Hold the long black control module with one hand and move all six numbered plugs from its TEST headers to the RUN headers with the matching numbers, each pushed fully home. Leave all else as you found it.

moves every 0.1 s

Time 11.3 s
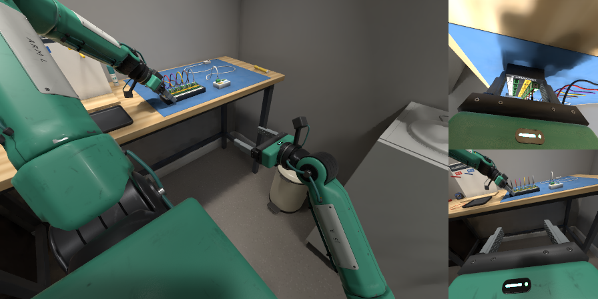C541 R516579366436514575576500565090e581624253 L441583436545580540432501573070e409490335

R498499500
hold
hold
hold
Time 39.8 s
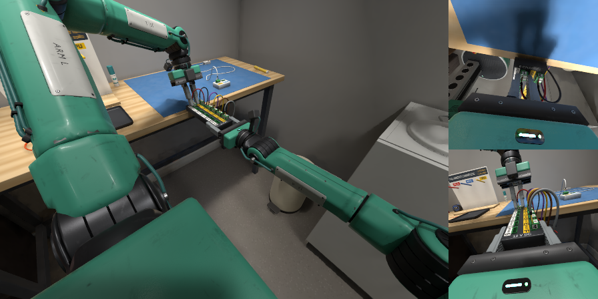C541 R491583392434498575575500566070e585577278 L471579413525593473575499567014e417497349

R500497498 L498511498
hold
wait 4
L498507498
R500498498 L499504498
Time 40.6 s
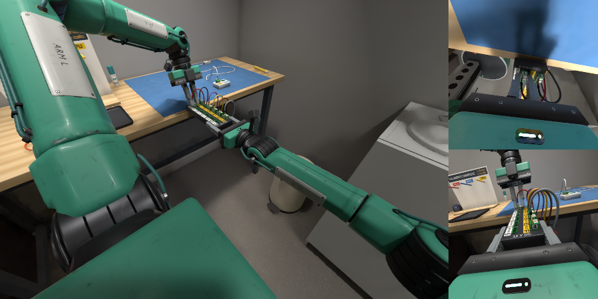C541 R491583393434499575575500566070e585577278 L471579413525593473575499566014e417498349

L499501499501500501500
L499498499
R500498498 L499497499
L500497499500500500510
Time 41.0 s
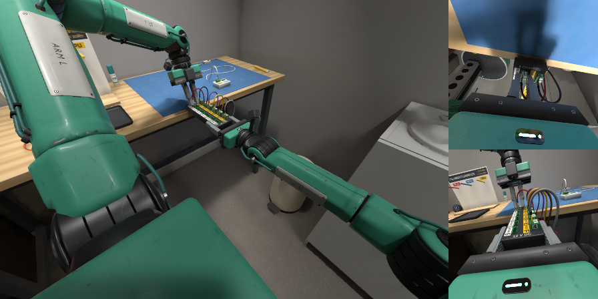C541 R491583392433498575575500567070e585577277 L471579412525593473575499567014e417497348

L500497498500500500507
R500498497 L500497498
R501497495 L500489498
R504496493 L500479498
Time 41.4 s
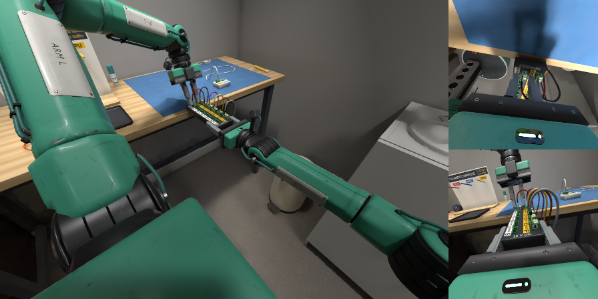C541 R492583392433499575575500567070e586578277 L471578412525593473575499567021e417497348

R506497491 L499468499e507490495
R506500490 L498464501500500501500
R504508493 L496471504
R500515496 L495484505
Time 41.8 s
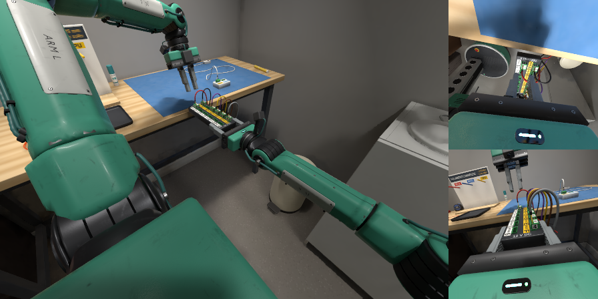C541 R494584389433499575575500567070e589581275 L470564414524593473575500567021e418492345

R499524498 L497502503
R499529498 L503513498
R499525499 L513514492
R498517500 L521508488
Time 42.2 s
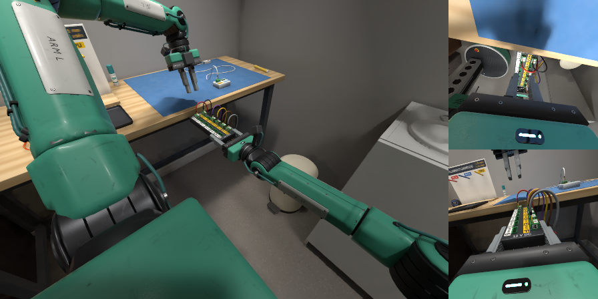C541 R494595389434499575575500566070e588583274 L472567413524593473575500567021e419494346

R496507501 L526502485e512493502
R495501503e490499505 L529499484
R495497504 L528498485
R495496504 L523500487
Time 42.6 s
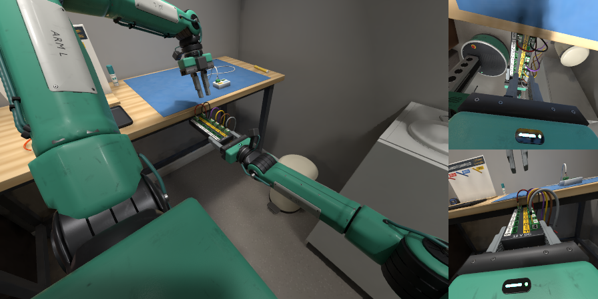C541 R492598391433499575575500567070e584583276 L483568408524593473575500567021e423490346

R496493502 L517501490
R498492499 L512503492
L507505495
L502507497
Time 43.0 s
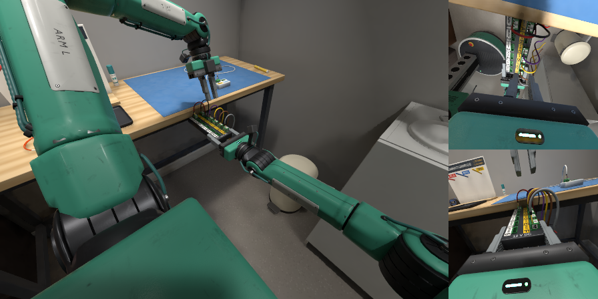C541 R491596392433499575575500567070e584581277 L489570405524593473575500567021e425490347

R500498498
L499501499
hold
hold
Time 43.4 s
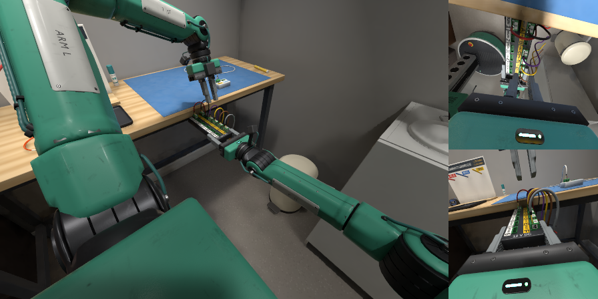C541 R492596392433499575575500567070e584582277 L489572405524593473575500567021e425490347

hold
L499506498
L498514498
L499520498e503507508
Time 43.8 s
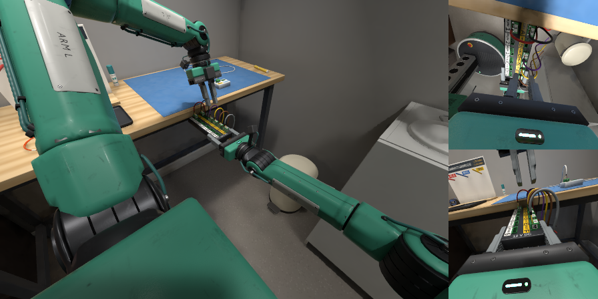C541 R492596392433499575575500567070e584582277 L488576405524593473574500567021e424491348

L501523497
L504524493
L506523491
L506520491
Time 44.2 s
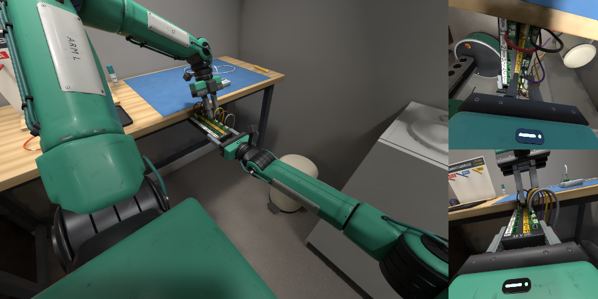C541 R492596392433499575575500567070e584581277 L490586403524593473575500567021e425494351

L505517492
L504512493e506503506
L503508495e506502505
hold
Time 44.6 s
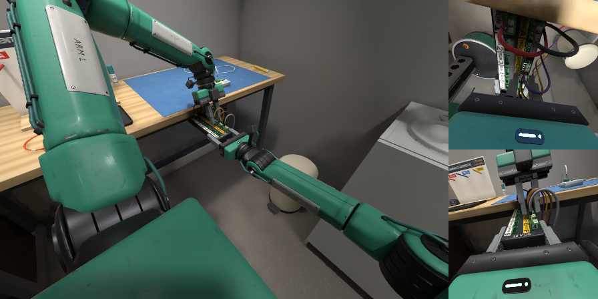C541 R492596392433499575575500567070e584582277 L492591401524593473575500567021e426495352

L500500498
hold
L500499499500500500479
hold
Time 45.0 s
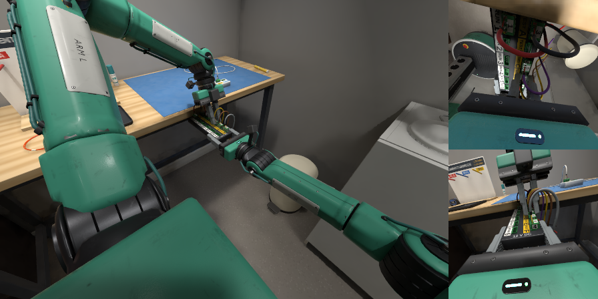C541 R492596392433499575575500567070e584582277 L492592401524593473574500567014e426495353

hold
hold
hold
hold
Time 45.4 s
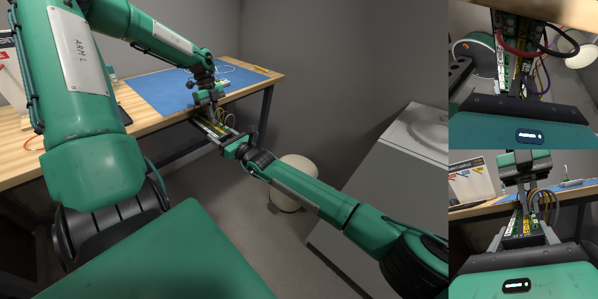C541 R492596392433499575575500567070e584582277 L492592401524593473575500567014e426495353

hold
hold
hold
L500494498
L500490498
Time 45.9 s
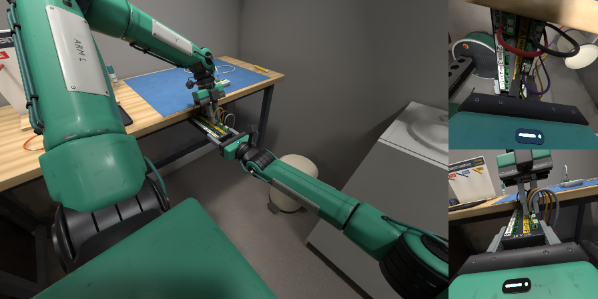C541 R491596391433499575575500567070e584581277 L492592401524593473574500567014e426495352

L500486498
L500481498
L500478499
R500500498 L500480499500500500500
